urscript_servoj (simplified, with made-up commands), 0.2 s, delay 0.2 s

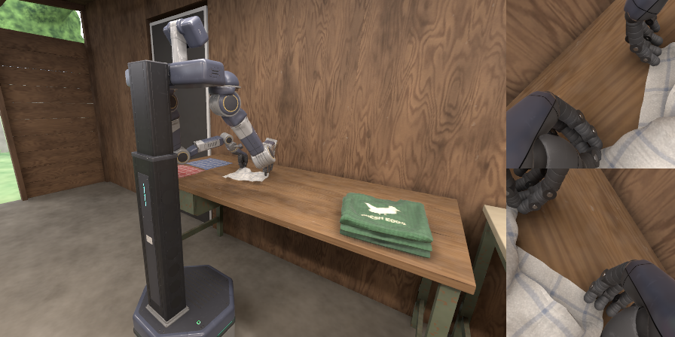R joints 20 40 -53 62 43 -52 -19, 598 -67 815, 2 1 -100, 77 64 2, 49, tips 15 14 124, 21 78 126, 4 79 126, -13 78 122, -28 80 110. L joints 2 19 -21 83 -1 -62 13, 557 91 831, 5 -1 -100, -99 14 -5, 0, tips 16 -48 121, 21 -57 124, 4 -56 125, -13 -53 122, -27 -55 109. Torso joints 625. Base. Camera -634 -905 1243, 77 58 -26, 61 -79 2
right: servoj([0.3543, 0.7029, -0.9310, 1.0844, 0.7456, -0.9145, -0.3295])
right: rq_move(124)
right: set_thumb([0.015, 0.014, 0.124])
right: set_index([0.021, 0.078, 0.126])
right: set_middle([0.004, 0.079, 0.126])
right: set_ring([-0.013, 0.078, 0.122])
right: set_little([-0.028, 0.080, 0.110])
left: servoj([0.0435, 0.3351, -0.3736, 1.4515, -0.0217, -1.0770, 0.2211])
left: rq_move(255)
left: set_thumb([0.016, -0.048, 0.121])
left: set_index([0.021, -0.057, 0.124])
left: set_middle([0.004, -0.056, 0.125])
left: set_ring([-0.013, -0.053, 0.122])
left: set_little([-0.027, -0.055, 0.109])
set_torso([0.625])
set_base([0.000, 0.000, 0.0000])

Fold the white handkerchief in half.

right: servoj([0.3607, 0.6942, -0.9317, 1.0836, 0.7474, -0.9060, -0.3395])
right: rq_move(147)
right: set_thumb([0.015, 0.020, 0.123])
right: set_index([0.021, 0.076, 0.125])
right: set_middle([0.004, 0.077, 0.125])
right: set_ring([-0.013, 0.073, 0.122])
right: set_little([-0.027, 0.074, 0.110])
left: servoj([0.0434, 0.3364, -0.3735, 1.4506, -0.0211, -1.0776, 0.2211])
left: set_thumb([0.017, -0.052, 0.119])
left: set_index([0.021, -0.053, 0.123])
left: set_middle([0.004, -0.055, 0.124])
left: set_ring([-0.013, -0.054, 0.122])
left: set_little([-0.027, -0.056, 0.109])
